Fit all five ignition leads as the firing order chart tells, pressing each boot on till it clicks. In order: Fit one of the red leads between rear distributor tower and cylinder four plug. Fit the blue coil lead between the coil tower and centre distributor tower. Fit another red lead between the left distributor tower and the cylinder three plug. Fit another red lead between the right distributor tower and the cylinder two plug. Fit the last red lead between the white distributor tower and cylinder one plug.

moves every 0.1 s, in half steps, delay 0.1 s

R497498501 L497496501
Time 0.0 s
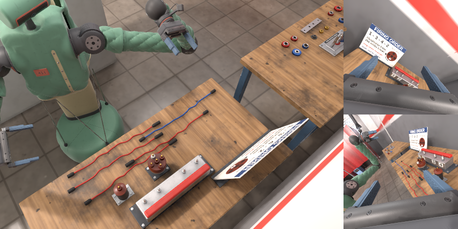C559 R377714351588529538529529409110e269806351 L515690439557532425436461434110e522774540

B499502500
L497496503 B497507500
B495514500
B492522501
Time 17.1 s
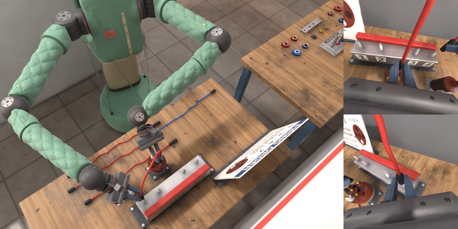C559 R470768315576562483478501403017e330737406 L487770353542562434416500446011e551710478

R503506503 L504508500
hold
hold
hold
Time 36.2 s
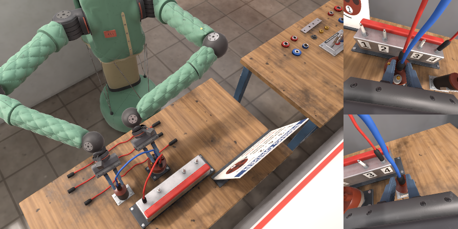C559 R443776328543565437417500444026e304726415 L482777359547564439421500439026e548713476

hold
R500494504
R498488510 L498490510
R493480517 L490482518
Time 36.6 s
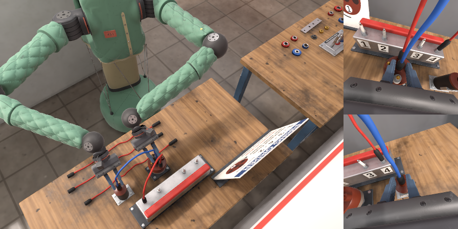C559 R443775329543564437417500444026e304726415 L482776360547564439421500439026e549713476

R479476528503494503500 L483476530504508502500
R464474539509488508500 L477474544508516506500
R451482544520476515500 L478482556515530511500
R440490544528464525503 L481496566523544512503e558504547
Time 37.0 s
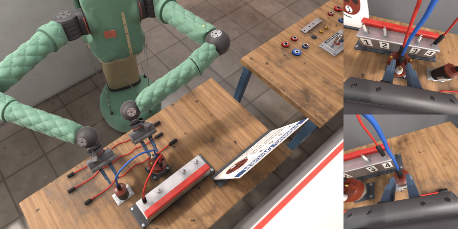C559 R436772336544571446423500437026e297723419 L478772368537569438414500449026e554711481

R434504542532456533500 L486508568531556513500e559510549
R431508540534450538500 L488514569536562513500e558518548
R428516537531446544500 L490520570541562511500
R430516531528446547500 L492522570547560507500
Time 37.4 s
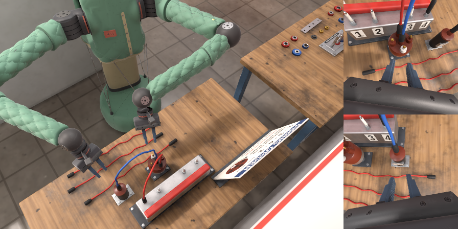C559 R419774345532593482454499411029e293719422 L475776384504588452400501495029e567712492

R433522526522446551500 L496524566552558500500
R434522522517446553503 L497524564554554495503
R434526517511448555500e551480478 L501528564557552489500
R434524513507450555500e550478480 L504528562555550484500
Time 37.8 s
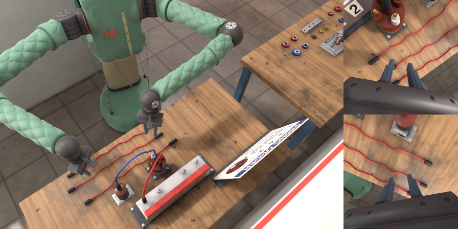C559 R405780349499600499491499400032e298716419 L475782397497599490406501534032e567713492

R432528512501448555500e542484483 L507530566555548478500
R428534511496448555500e531490487 L508532569554548471500
R424540509490446554500e518494493 L509534571552548466500
R425542507487448551503e508496497 L510538569548546464503
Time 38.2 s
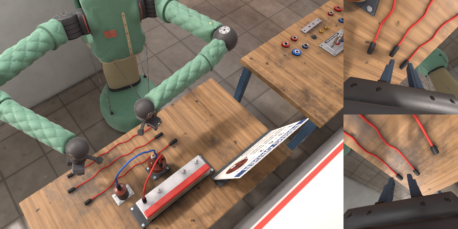C559 R389789350463592488530499405032e301712418 L476789411522595524424501565032e558712483

R432538506483452545500 L511534561542540463500e422460449
R443532506481458540500 L512530553535536465500e404428450
R458522506486470529500 L510516539523528471500e422440464
R477510503491480516500 L507510525514516482500e449484472
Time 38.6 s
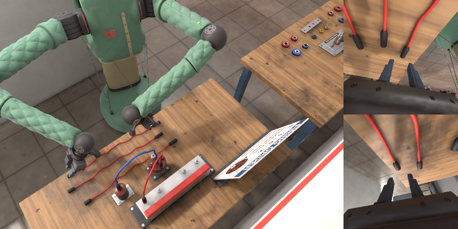C559 R378795351448578466554500416035e298711420 L478795421549580535441500581035e542700475

R492504503494490508500 L505506513506508492500
L504502506
hold
hold
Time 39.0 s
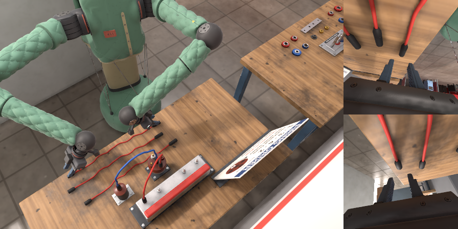C559 R378796351447576463557500418035e298711420 L479796421551578535443500582035e540699474

hold
hold
R499496502
R498496499 L499498502
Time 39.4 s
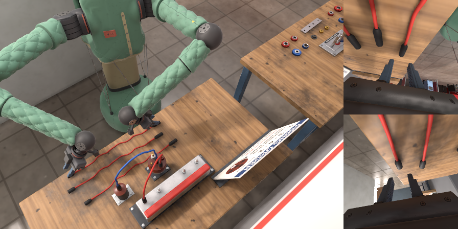C559 R377796351447577464557500418035e297711421 L478796421552578535443500582035e540699474

hold
hold
hold
R500510504 L501512503
R503526503 L503528503
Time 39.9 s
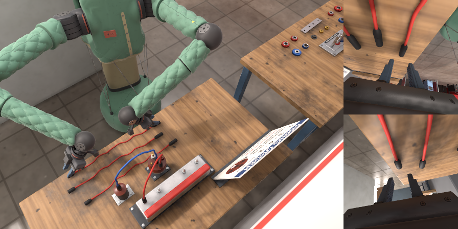C559 R377796351447577464557500417035e297712420 L478796421551578535443500582035e540700474

R502536501 L503536503
R502536501 L502536501
R500530504 L501532503500500500500
R500518504 L500522504
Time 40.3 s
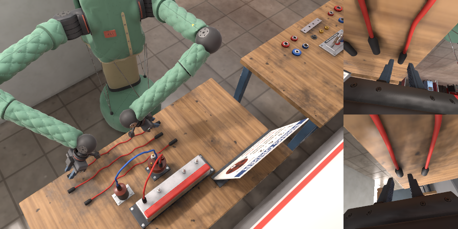C559 R377804351447577464556500417035e299715419 L479804421552578535443500582035e540704472

R501510503 L500512504
R501502503 L499502502500500500500
R501498503
hold
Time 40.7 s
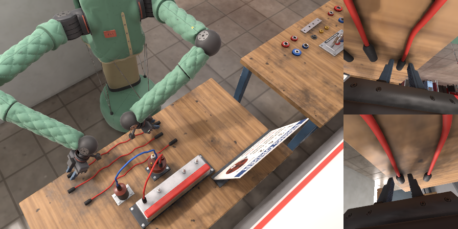C559 R377807351447577464556500417035e299716419 L478807421552578536443500582035e539706472

R501496503500500500465 L502498501500500500465
R501496503
L501498503
hold
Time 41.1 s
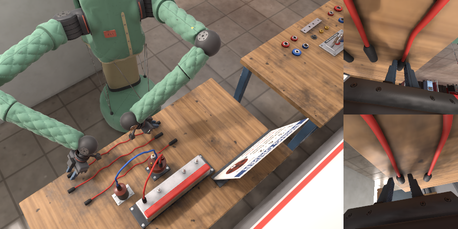C559 R377807351447577464557500417017e299716419 L479807421552578536443500582017e539706471

hold
hold
hold
hold
R501488503505500493500 L501490503495500507500
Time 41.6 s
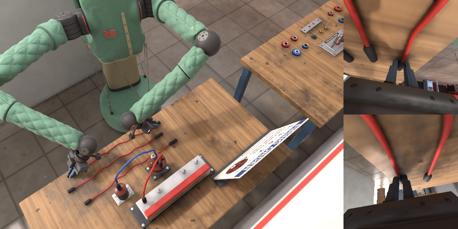C559 R377807351447577464557500417011e299716419 L479807421552578536443500582017e539706471

R503478503511500485500 L502480501489500515500
R511464511518504473500 L509464493480500526500
R521454518525508461500 L518454484473500538500
R534450528530514450500e469508517 L535448469466500549500e603512579
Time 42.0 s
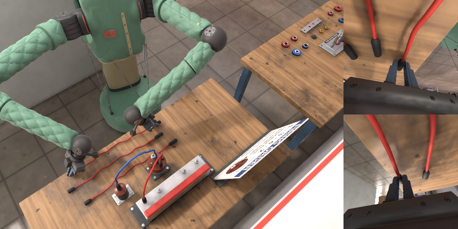C559 R380800353466592478553500415011e292716422 L481799418532592522443500582017e552704481

R548450536532520444500 L552448455461500555500e612526594
R562450539532526440500 L562448442460500557500e609544596
R569452542530530439500 L566450432461500555500e593558588
R573454542523536442500 L558452420466500549500e567562563
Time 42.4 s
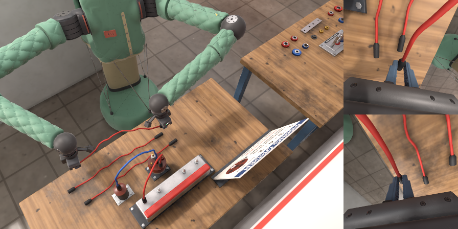C559 R392791360501600500538500407011e284719427 L492790407497600498443500582017e575710502

R582452542516544448500 L548448407469500543500e540560534
R592452539510552456500 L530450393474498537500e507552494
R600452536505560463500 L518452382479498530500e484544467
R606450537501564468500 L512452370481498524500e465544444
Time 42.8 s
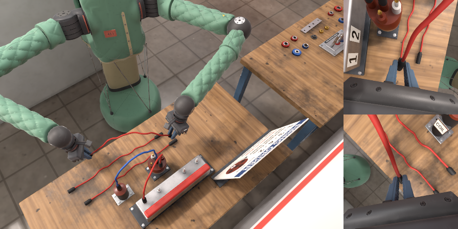C559 R414780368537593497494500400011e281720429 L500778380468592478443499582017e580719505

R605452534497564471500 L508452369482498523500e453538432
R600454532494562473500 L504456378482498521500
R593454531491558476500 L503456386483498519500
R588458522489556480500 L500460398486500518500
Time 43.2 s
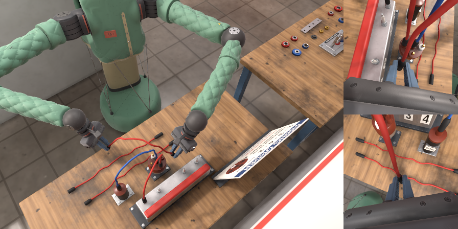C559 R435770374547584473452500413011e286716426 L501769354454583468442500581017e571726493

R586466513488556482500 L494466413488502517500
R590474504489560485500 L486474425489506515500
R597480491488566488500 L479480441489510515500
R599484481487570490500 L473484456490514513500
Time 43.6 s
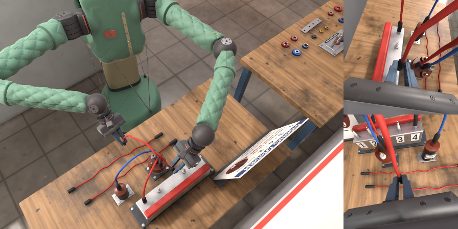C559 R454766373537576447418500443011e305710417 L499764339443574465447500585017e561732483

R601488478486572492500 L469486465491516511500
R598492474487572495500 L463486469493518512500
R593494475487570499500e695488466 L466488472495518511500
R590492478487568499500e698490480 L465490474493518510500
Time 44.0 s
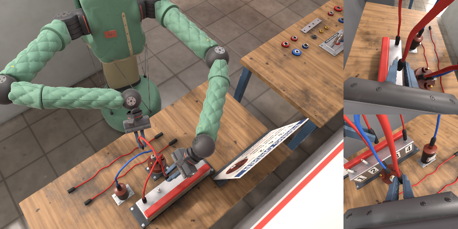C559 R472765367511570430401500485011e341706407 L492762332434568469457499590017e551736474

R581498483487562501500 L468498478493516510500
R565510486488550502500 L475508483496512509500
R544520493493534501500 L476514485498510506500
R523524497497520501500 L482522492
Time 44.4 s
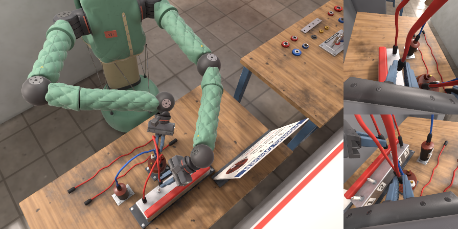C559 R487768364482564426403500524011e372707406 L486765327427563475467500594017e541740468

R507518499498508499500 L487518499
R499512502 L493510501
R498506504 L497502503499500502500
hold
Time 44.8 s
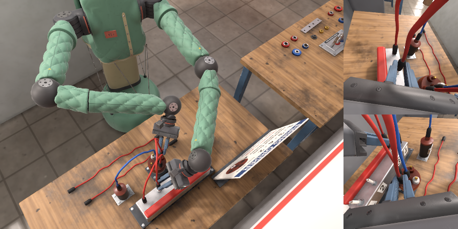C559 R488771364481564426403501526013e375709406 L485768327426563475467500594017e540742468

hold
hold
hold
R497498501 L498500504
R497502501 L498504504
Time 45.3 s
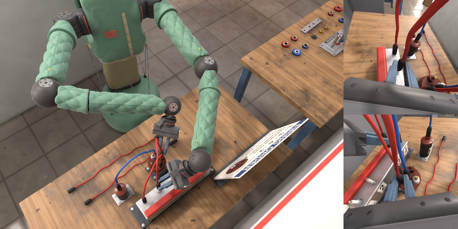C559 R488771364481564426403500526016e375709406 L485768327426562475467500594017e540743468

R499510502 L498508504
R501514503 L498512504
R499514502 L498522504
R499512502 L498528504
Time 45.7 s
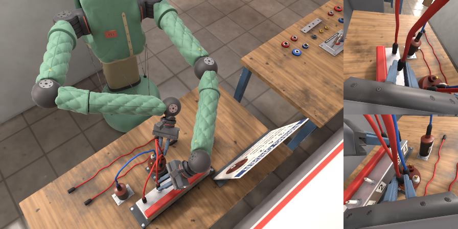C559 R488774364481564426403500526017e375711406 L485772327426562475467500594017e540745468

R499514502 L498532504
R499518502 L498530504
R499524502502500501500 L498530504
R499524502 L498528504
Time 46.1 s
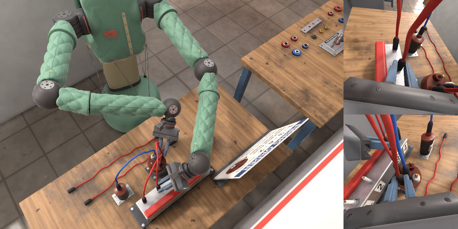C559 R488776364481563425403501526017e375712406 L485776327426562474467501594017e540748468

R497528501e514522497 L498530504
R497530501 L498526504
L498524504
hold
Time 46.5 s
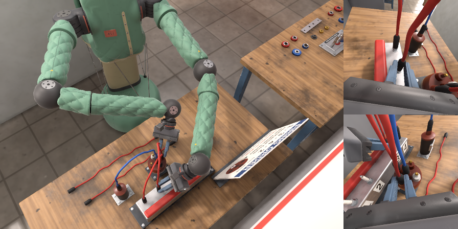C559 R488777364480562424403501526017e376712406 L485778327425560473467501594017e539749468

hold
R497512501 L497512503
R497502501 L497502503
R497496501 L497496503
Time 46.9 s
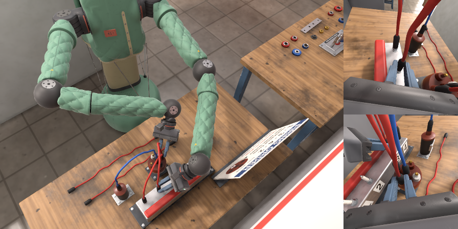C559 R488777364480563425403501526017e376712406 L485778327425561474467500594017e539749467

R497492501 L498492504
L498492504500500496500
hold
hold
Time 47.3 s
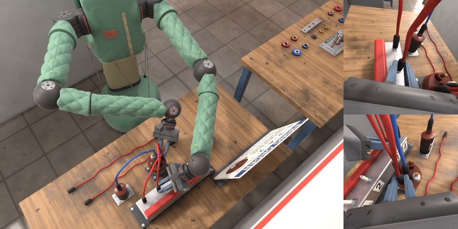C559 R488777364480564426403500526017e375712406 L485778327426562475467500595017e540748468

hold
R498494504
hold
hold
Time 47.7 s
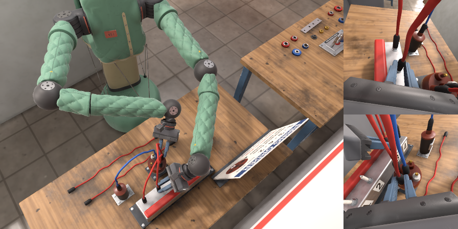C559 R488777364480564426403500526017e375712406 L485778327426563475467500595017e540748468

hold
R498494504500500500510 L498492504500500500510
R497494501500500500509 L498492504500500500509
hold
L498494504
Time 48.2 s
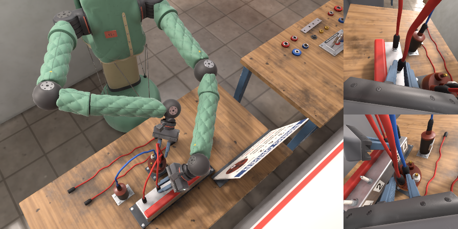C559 R488777363480565426403500526026e375712406 L485778327427563475467500595017e540747468

R501498503
hold
hold
hold
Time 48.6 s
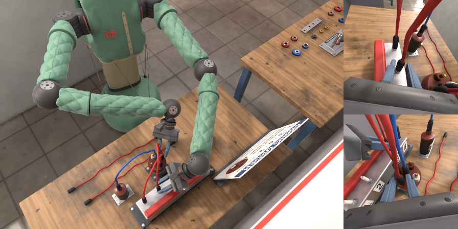C559 R488777364480565426403500526026e375712406 L485778327426563475467500595026e540747468

hold
hold
R498496504
R501490509 L504490506
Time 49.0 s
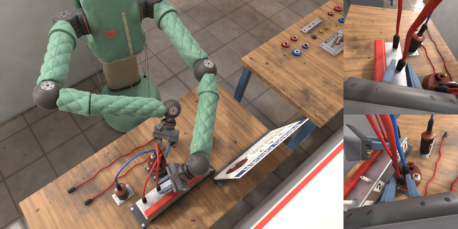C559 R488777364480565426403500526026e375712406 L485778327426563475467500595026e540748468

R502484516 L513482510
R498476525503494499500 L524470521499498497500
R489472530507486499500 L531464535501498494500
R474474526516474498500 L531456555505498489500
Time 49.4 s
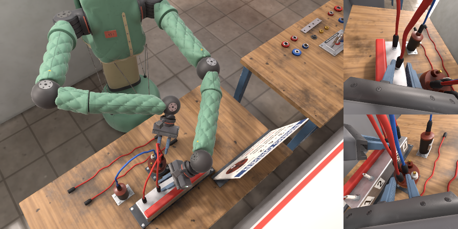C559 R487773368484566427402500521026e372710406 L489773331428564474467500594026e546745471

R457482519523462497500 L528454571507496483500
R438492508531452498500 L520456585508494477500
R424500500536442502503 L512458594510494476503
R416502497539438506500e366526508 L508460599511494474500
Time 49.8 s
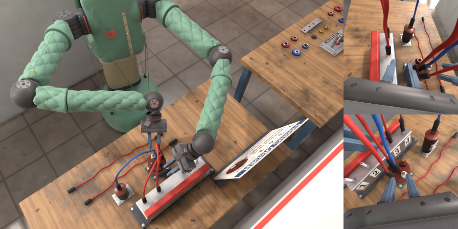C559 R476771370507581441401499487026e346711406 L494764348439575475463500593026e562735483

R415504496537440509500e388522513 L508466599512494472500
R412506493535440515500 L505476591514494471500
R406510486533438519500 L498488586518494468500
R401516477533440520500 L488506573519494465500e492444503
